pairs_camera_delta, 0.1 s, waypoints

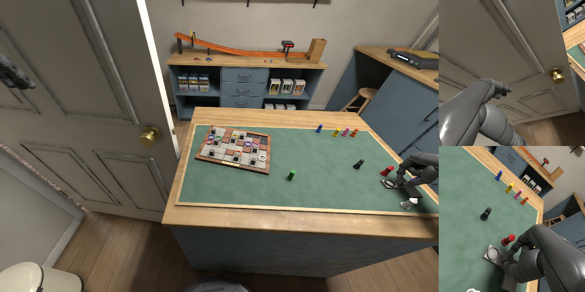R 584 107 513, -1 72 70, 5 -70 72, 2, tips 15 35 124, 16 60 125, 6 43 70, -10 40 62, -21 40 56. L -374 -84 279, -1 71 70, 14 70 -70, 96, tips 15 12 123, 21 -106 124, 4 -106 125, -13 -107 122, -28 -104 102. Base. Camera 1331, 1 -71 -70

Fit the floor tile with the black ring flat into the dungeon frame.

R: position x=+0 y=+0 z=+0 rotation rx=+0.5 ry=-0.3 rz=-0.4 grip=-2 thumb thumb_x=+1 thumb_y=+12 thumb_z=-4 index index_x=+1 index_y=-11 index_z=-4 middle middle_x=+0 middle_y=+0 middle_z=-1 ring ring_x=+0 ring_y=+0 ring_z=-1 little little_x=+1 little_y=+0 little_z=+0 | L: position x=+0 y=+0 z=+0 rotation rx=-0.3 ry=+0.0 rz=+0.0 | base forward=+0 left=+0 turn_left=+0.0
